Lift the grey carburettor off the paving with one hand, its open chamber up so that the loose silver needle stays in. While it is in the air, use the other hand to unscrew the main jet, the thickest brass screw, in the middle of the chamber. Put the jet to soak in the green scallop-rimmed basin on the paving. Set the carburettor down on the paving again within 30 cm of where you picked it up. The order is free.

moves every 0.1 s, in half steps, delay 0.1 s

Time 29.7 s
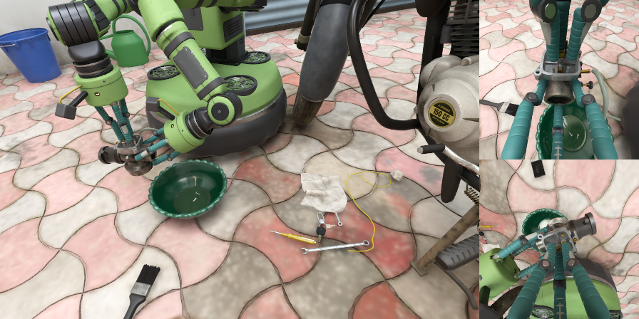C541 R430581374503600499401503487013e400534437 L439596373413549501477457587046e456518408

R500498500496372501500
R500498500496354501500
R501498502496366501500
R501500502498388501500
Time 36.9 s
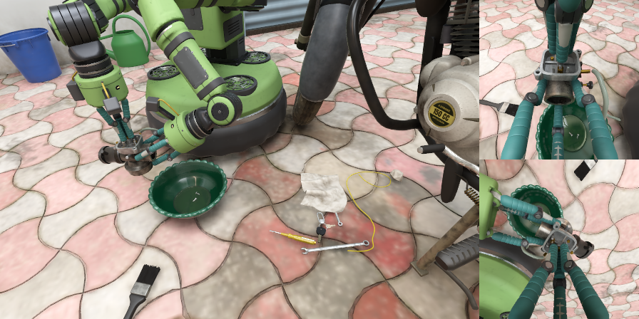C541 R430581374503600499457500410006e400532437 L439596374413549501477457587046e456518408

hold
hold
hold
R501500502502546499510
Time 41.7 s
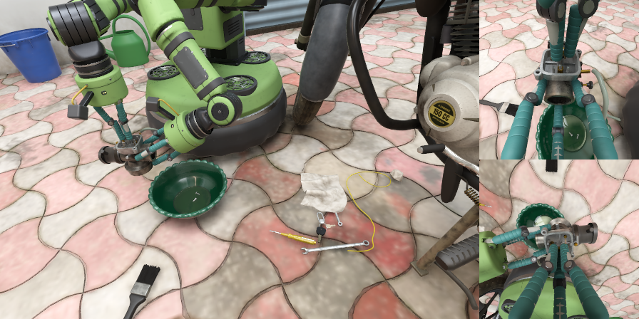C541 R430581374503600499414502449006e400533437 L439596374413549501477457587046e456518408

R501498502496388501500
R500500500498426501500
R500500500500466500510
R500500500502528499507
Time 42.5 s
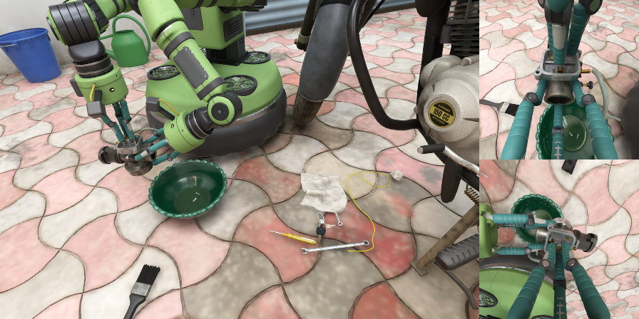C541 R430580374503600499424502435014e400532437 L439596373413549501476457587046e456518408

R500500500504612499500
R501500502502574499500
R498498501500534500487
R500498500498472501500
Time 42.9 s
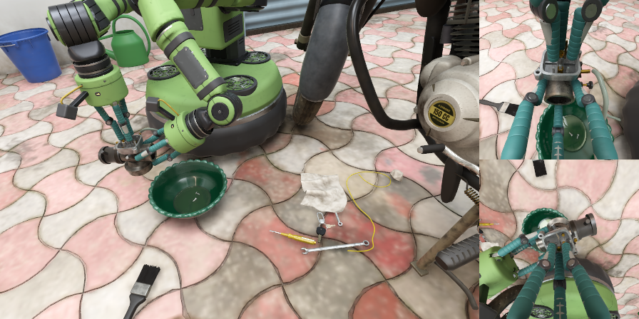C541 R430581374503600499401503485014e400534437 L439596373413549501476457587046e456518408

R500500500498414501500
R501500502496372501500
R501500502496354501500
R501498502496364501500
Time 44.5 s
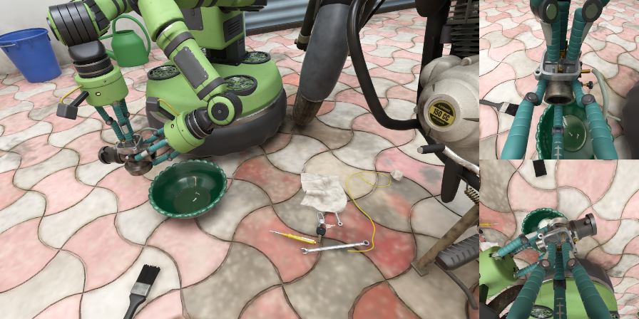C541 R430581374503600499401503485014e400534437 L439596373413549501476457587046e456518408

R500500500498414501500
R501500502496372501500
R501500502496354501500
R501498502496366501500
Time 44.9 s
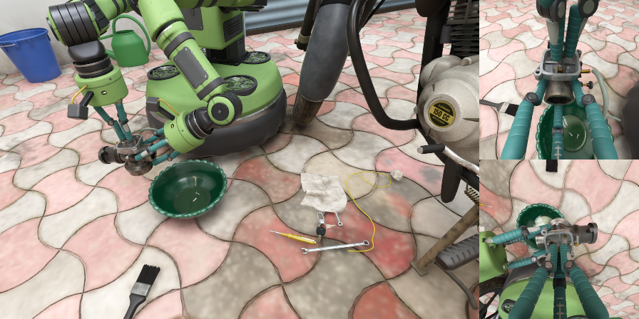C541 R430581374503600499414502449006e400533437 L439596374413549501477457587046e456518408

R500498500496388501500
R500500500498426501500
hold
R500500500500482500500
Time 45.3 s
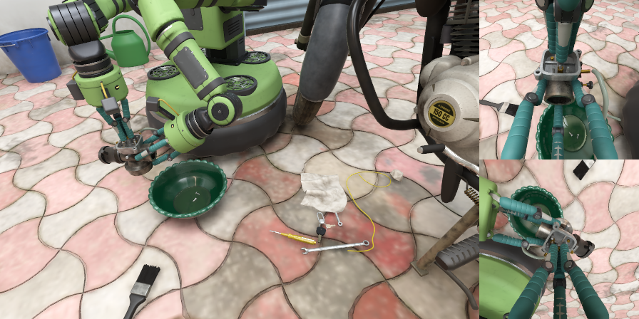C541 R430581374503600499455501411006e399532437 L439596374413549501477457587046e456518408

hold
hold
hold
hold
R501500502502546499510
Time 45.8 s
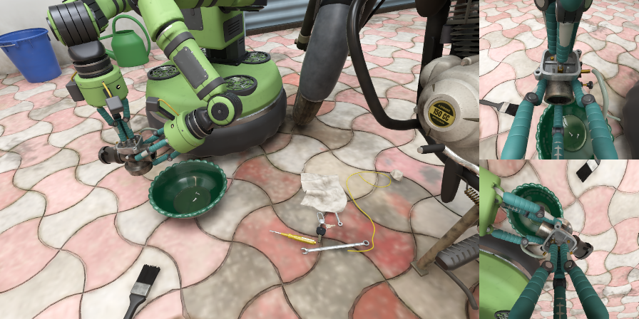C541 R430581374503600499459501409006e400532437 L439596374413549501477457587046e456518408

R501500502502592499507
R501500502504634499500e502512499
R498498501504648500500
R500498500504638499500
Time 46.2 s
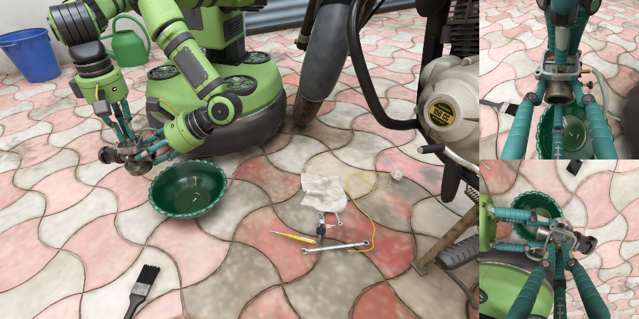C541 R430581374503600499431501427014e399532437 L439596373413549501476457587046e456518408

R500500500504616499500
R500500500502578499500
R500500500502536499487
R500498500500472500500
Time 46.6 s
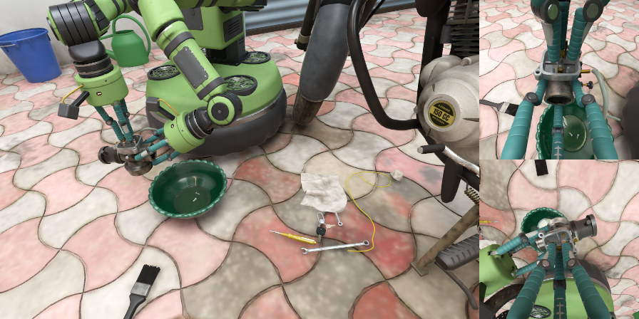C541 R430581374503600499401503483014e400534437 L439596373413549501476457587046e456518408

R500498500498414501500
R500498500496372501500
R500498500494354502500
R500500500496364501500
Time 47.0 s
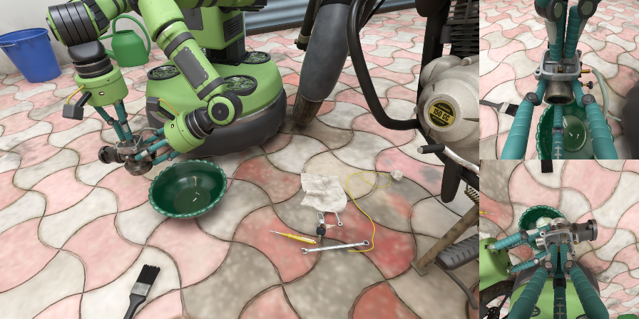C541 R430581374503600499409503458006e400533437 L439596374413548501477457587046e456518408

R500500500496386501500
R501500502498422501500
R501498502498464501510
R501498502500526500507
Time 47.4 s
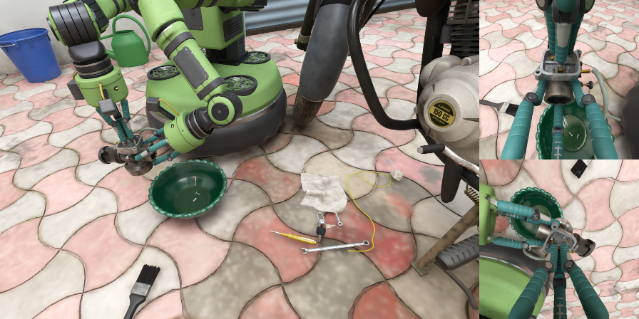C541 R430581374503600499452501413006e400532437 L439596374413549501477457587046e456518408

R500498500502586499500
R500500500504628499500e504512500
R500500500504646499500
R500500500504636499500
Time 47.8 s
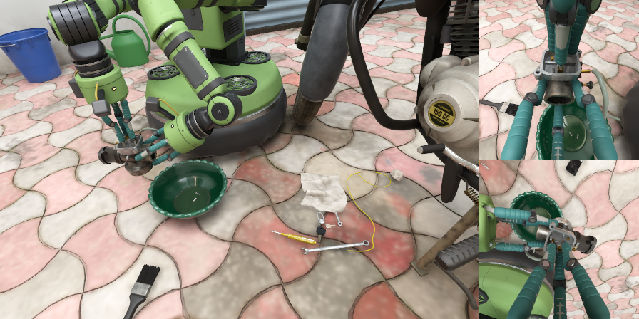C541 R430580374503600499431501428014e400532437 L439596373413549501476457587046e456518408

R500500500504616499500
R500498500502578499500
R500500500502536499487
R500500500500472500500
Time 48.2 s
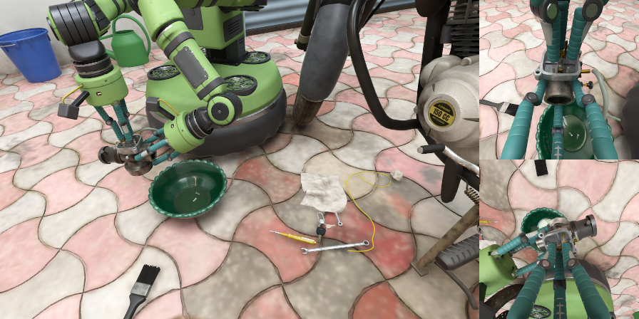C541 R430581374503600499401503483014e400534437 L439596373413549501477457587046e456517408

R500500500498414501500
R501500502496372501500
R501498502496354501500
R498498501496364501500
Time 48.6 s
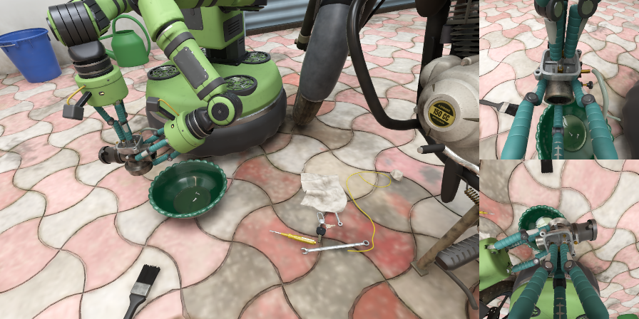C541 R430581374503600500409503458006e400533437 L439596374413549501477457587046e456518408

R500500500496386501500
R500500500498422501500
R500500500498464501510
R501500502500526500507
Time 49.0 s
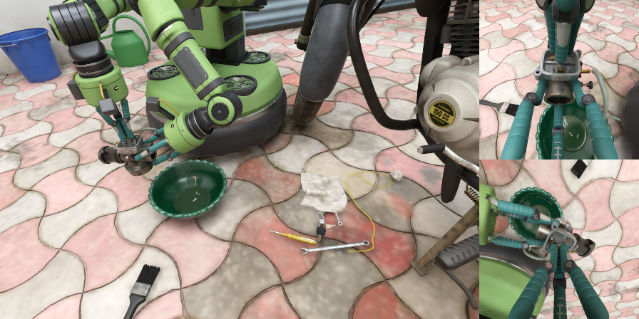C541 R430581374503600499452501413006e400532437 L439596374413549501477457587046e456518408

R501500502502586499500
R498498501504628499500
R500498500504646499500e504512500
R500498500504636499500
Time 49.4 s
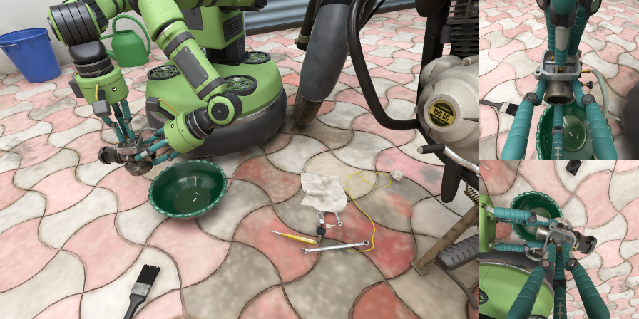C541 R430581374503600499431501428014e400532437 L439596373413549501476457587046e456517408

R500500500504616499500
R500500500502578499500
R500500500500536500487
R500500500498472501500
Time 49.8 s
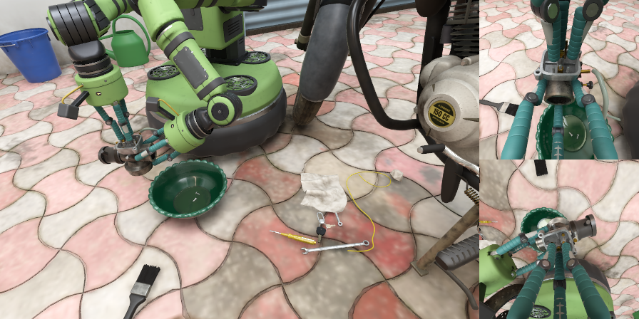C541 R430581374503600499401503483014e400534437 L439596373413549501476457587046e456518408

R500500500498414501500
R500498500496372501500
R501498502496354501500
R501498502496364501500
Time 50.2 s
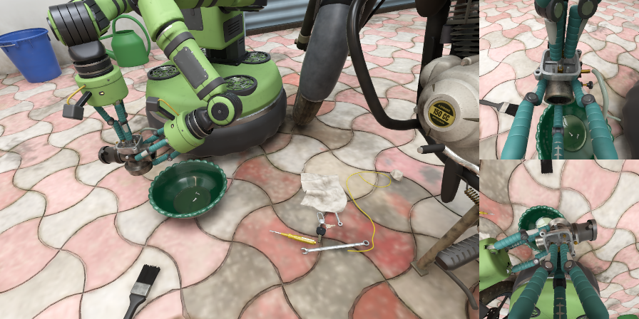C541 R430581374503600499409502458006e400533437 L439596374413549501477457587046e456518408

R501500502498386501500
R500500500498422501500
R500500500500464500510
R500498500500526500507
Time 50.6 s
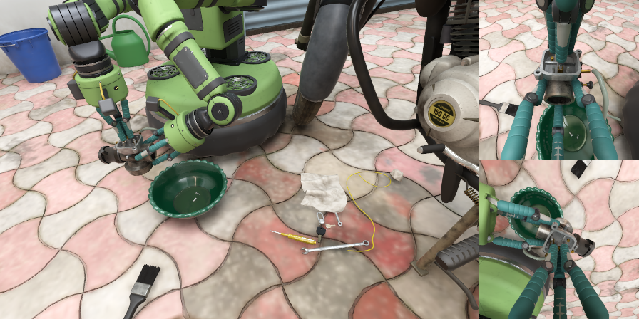C541 R430581374503600499452501413006e400532437 L439596374413549501477457587046e456518408

R500498500502586499500
R500498500504628499500
R500500500504646499500
R500500500504636499500e504512500
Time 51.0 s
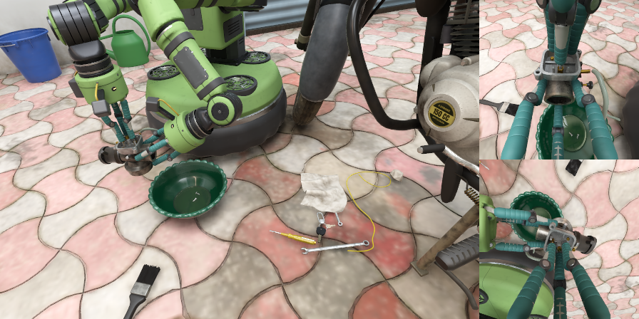C541 R430580374503600499431501428014e400532437 L439596373413549501476457587046e456518408

R501500502504616499500
R501500502502578499500
R500500500502536499487
R500500500498472501500
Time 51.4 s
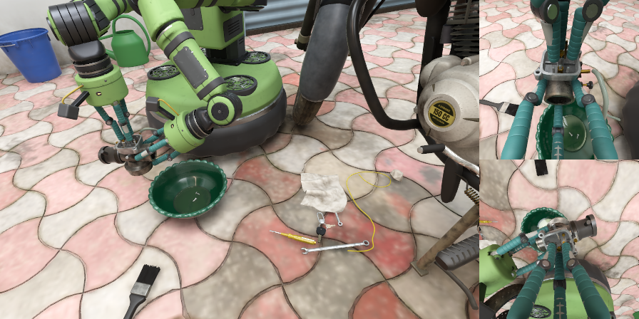C541 R430581374503600499401503484014e400534437 L439596373413549501476456587046e456517408

R500500500498414501500
R501498502496372501500
R500498500496354501500
R500498500496364501500
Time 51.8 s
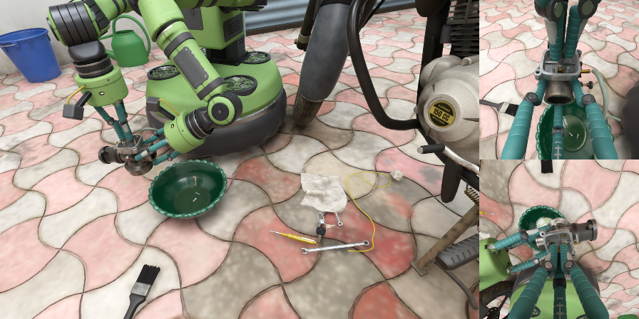C541 R430581374503600499409502458006e400533437 L439596374413549501477457587046e456518408

R500500500496386501500
R500500500498422501500
hold
hold
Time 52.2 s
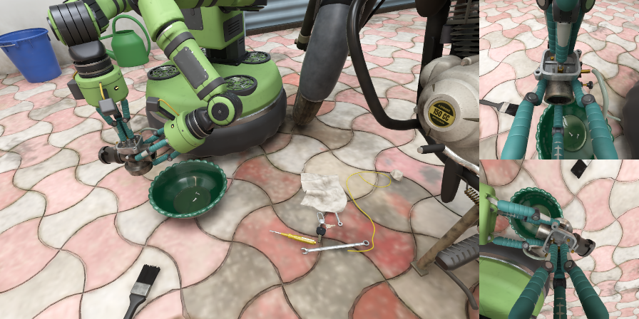C541 R430581374503600499452501412006e400532437 L439596374413549501477457587046e456518408

hold
hold
hold
hold
R501496502
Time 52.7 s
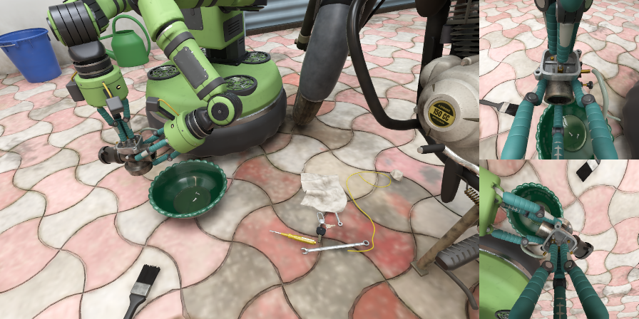C541 R430581374503600500459501409006e400532437 L439596374413549501477457587046e456518408

R501494502
R498488501
R498486501
R498484501
R500482500
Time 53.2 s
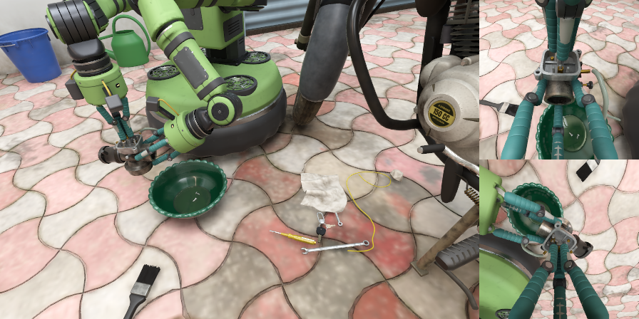C541 R430580374503600500459501409006e400531437 L439596374413549501477457587046e456518408

R500484500
hold
hold
hold
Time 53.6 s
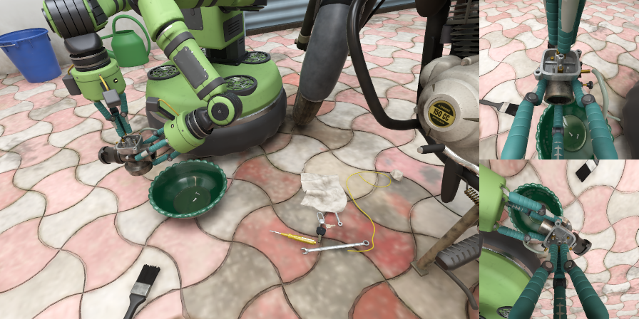C541 R430577374503600500459501409006e400530437 L439596373413549501476457587046e456518408

hold
R500484500
R500470500 L504496499
R500460500 L512490487501494502500
R500458500 L524484474501488502500
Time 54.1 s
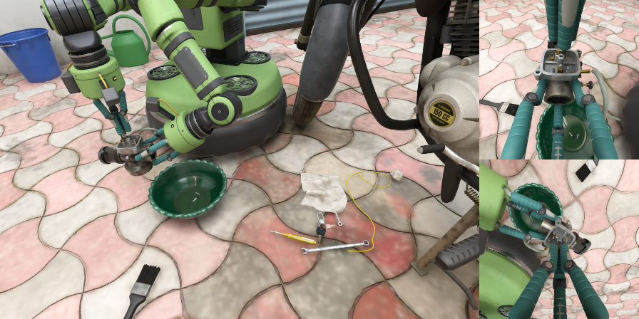C541 R430576374503600500459501409006e400529437 L439596373413549501477456587046e456518408

R500466500 L539478457499478503500
R501474502 L553474443499472503500
R501490502 L566470427500466504500
R503502503498498501500 L578464414500460504500
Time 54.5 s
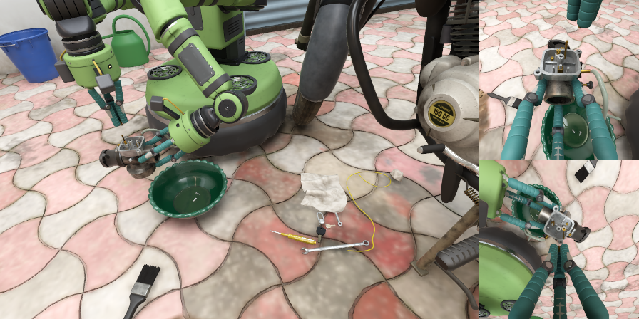C541 R430570374503600500459501409006e401526437 L444593369413549493469456585046e458516406

R505516507 L589462404500456506500
R507526508496496500500 L597460394500450504500
R508534510496496500500 L600462387500448504500
R511540511493494498500 L599466383499446503500e545490476
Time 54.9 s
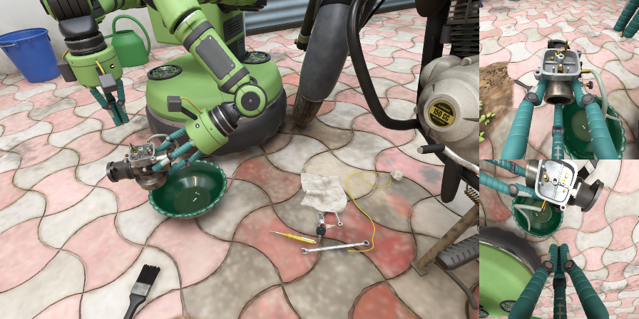C541 R431571375503600499460500408006e399527437 L456589355415547475453456576046e465513402

R514546514493494498500 L594470382499446503500e531502482
R515552516491492499500 L590476384499446503500e518516487
R517560517489490500500 L587486387499446503500e512530487
R518568519487488501500e471556513 L583496391499446503500e515526488
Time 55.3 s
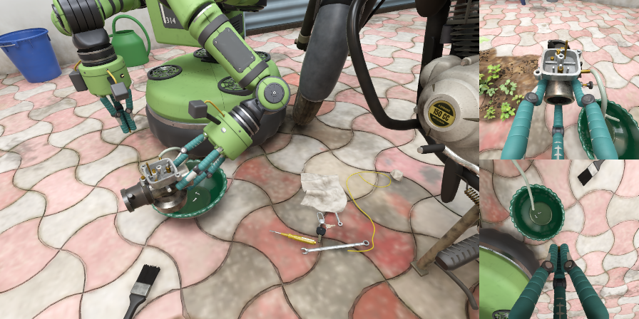C541 R433578376503600495463497407006e395532438 L470584337426547452434455560046e471513398

R521574522485486499500 L582508400498446501500
R524580523482484498500 L583516408498446501500
R525586525480480499500 L588530421498446501500e511540489
R527592526478478498500 L592542433498446501500e512554487
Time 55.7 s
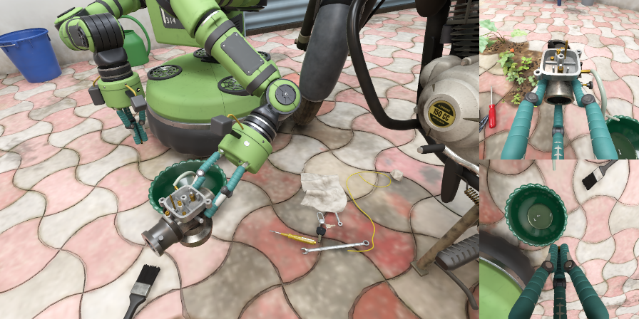C541 R435589379503599488469490405006e390541440 L483585322442547434420455539046e474517396

R527594526476478499500 L599560445498446501500
R530594527476478499500e477542519 L606572457498448501500e515574490
R527592526476478499500e477564530 L610588475498450501500e516588492
R525590527478478500500 L612598489498452501500e516596498
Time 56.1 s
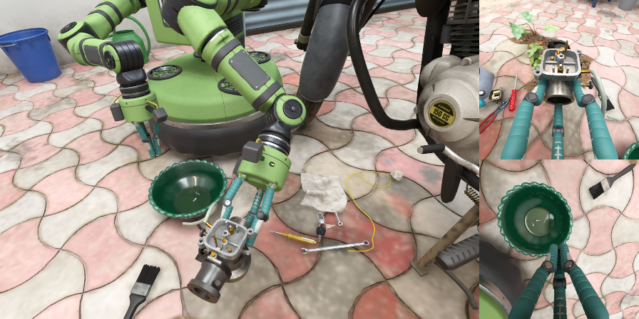C541 R439603383506597477480478405006e386550444 L497593312462547420412455515046e476525394

R525584525480480499500 L611606505498456501500e517606504
R521576522480482499500 L607610517498460501500
R521568520483484500500 L603614529500464500500
R518564519485486499500 L598616537499468498500e532610516
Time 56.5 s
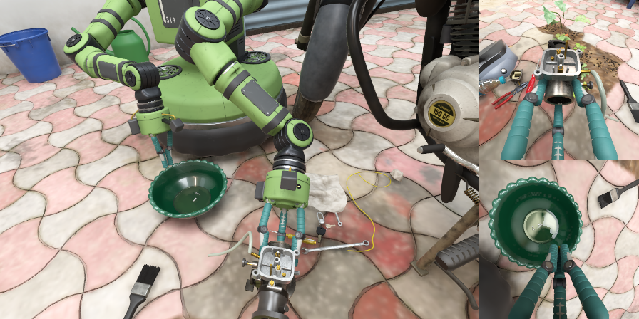C541 R443616386509594467490468406006e383558449 L513608311482547413411454494046e479539394

R517556517487488499500 L591614542499474498500e535610523
R515550516487490501500 L581612544499478498500e534614532
R513542512489490500500 L571602541498482501500e535604536
R511536511491492499500 L557590538498486501500e536588533
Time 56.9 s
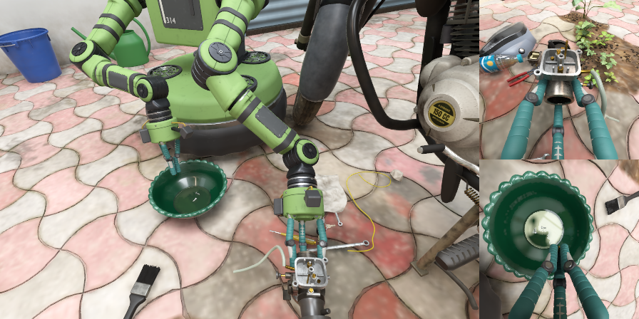C541 R446625389512591461496461408006e383564452 L528625316495547412413455481046e484555397

L546574531498490501500e534568528
L536560527497492499500e531550520
R501504502 L527546520e524540519
L519536516498496501500e518534519
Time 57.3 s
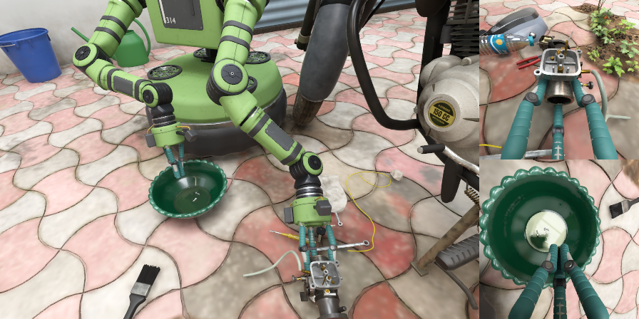C541 R447629390513590458499458409006e383567454 L536638321501547412414455475046e490567401

L518528513500496500500e513532518
L515524511e512530519
L510516509497498499500e508522514
L506510504497498499511
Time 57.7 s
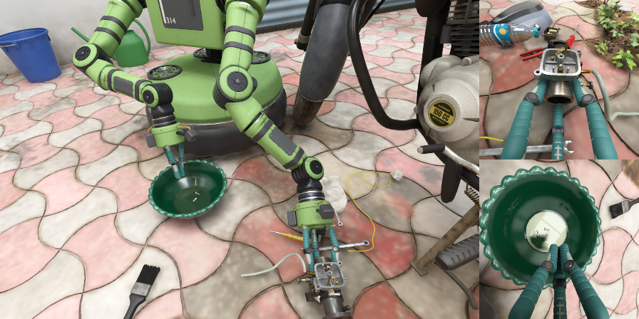C541 R447630391513590458499457409006e383567454 L538644323503547412415455473046e492572403

R500500500498500501500
hold
hold
hold
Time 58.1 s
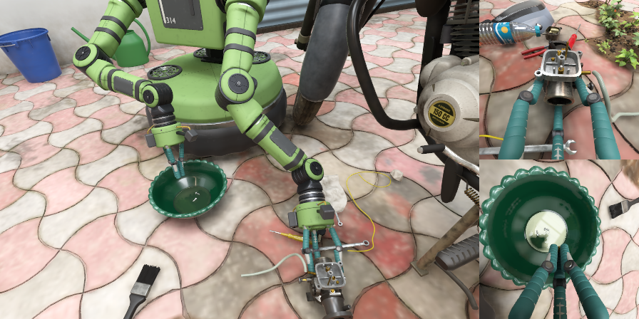C541 R447630390513589457499457410006e383567454 L539645323504546411415455473057e493574404

hold
R500520496 L499494513
R503540490 L499488526
R504564488 L497476542
R505574485 L496466555
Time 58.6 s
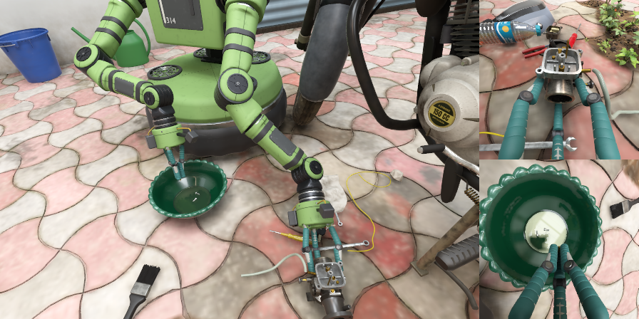C541 R447632390513589457499457410006e383568454 L539644325504546411415455473057e492573405

R506572487500500500500 L494452569
R504564488 L495442577
R503550490 L497436576
R502538493 L497436570
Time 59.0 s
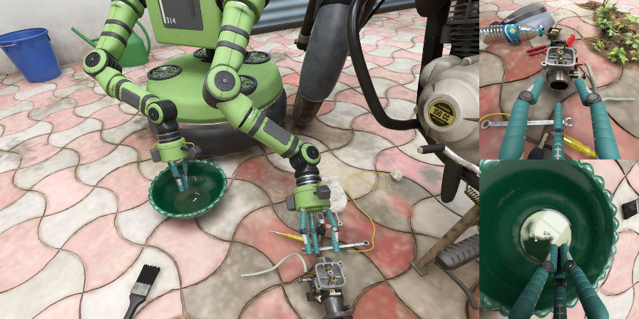C541 R448642388513590457499457410006e388572455 L539638334504546412415455473057e484571405

R500530496 L499442558
R503526497500500500512 L498452546
R501518497 L498468529
hold
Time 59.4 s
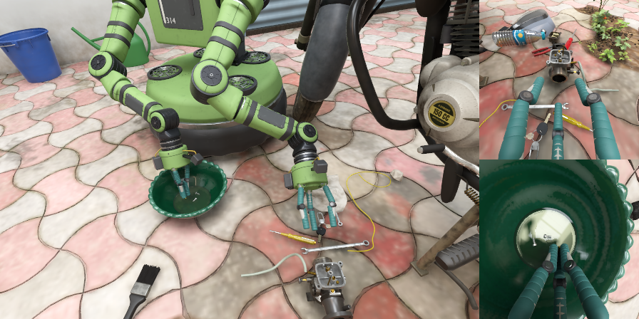C541 R448648387513590457499457410011e391574455 L538629344504546412415455473057e477568406

hold
hold
hold
R501490502
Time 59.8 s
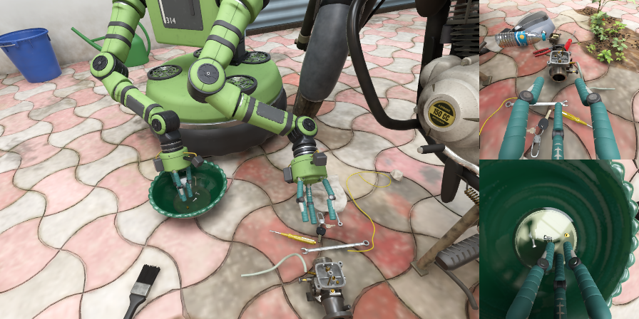C541 R448649387513590457499457410019e392574455 L538627346504546411415455473057e476567406

R500476504
R497456508
R495440510
R494420513
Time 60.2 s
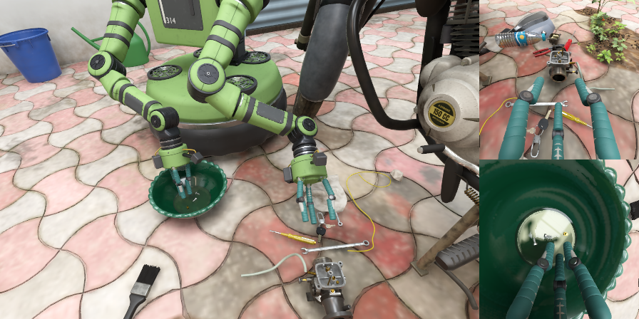C541 R448645387513589457499457410019e390573455 L538627346504546411415455473057e476567406

R496408517
R494402517
R496406519
R495420515
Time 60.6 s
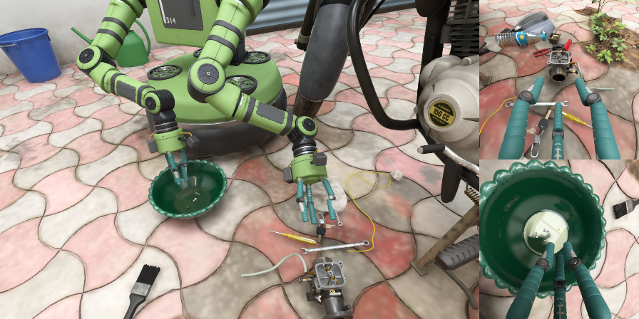C541 R447632390513589457499457410019e384569454 L538627346504546411415455473057e476567406

R496434512
R497458508
R500476504
hold
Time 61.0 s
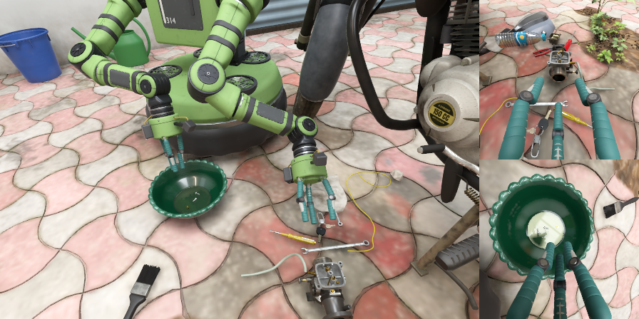C541 R447622392513589457499457410019e381564453 L538627346504546411415455473057e476567406

hold
hold
hold
hold
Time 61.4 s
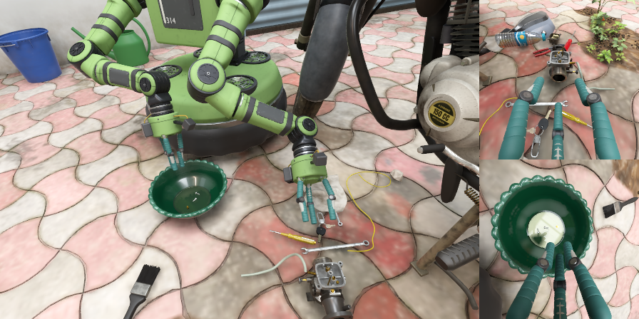C541 R447622392513590457499457410019e380564453 L538627346504546411415455473057e476567406

hold
hold
hold
hold
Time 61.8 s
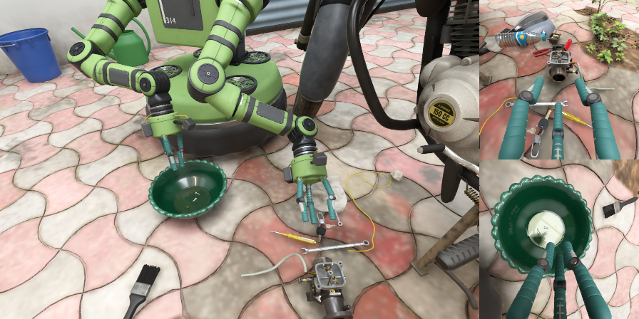C541 R447622392513590457499457410019e380564453 L538627346504546411415455473057e476567406

done
